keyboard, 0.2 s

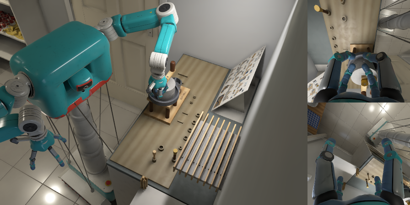R -383 907 525, 0 100 0, 61 0 79, 126, tips 0 -73 123, 72 0 123, 0 72 123, -72 0 123. L 27 982 899, 0 100 2, -95 0 -30, 29, tips 0 22 123, 20 0 122, 0 -20 122, -20 0 122. Base. Camera 1279, 1 76 65, 100 -1 0

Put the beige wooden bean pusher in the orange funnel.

L> a2 f25 s38 z5
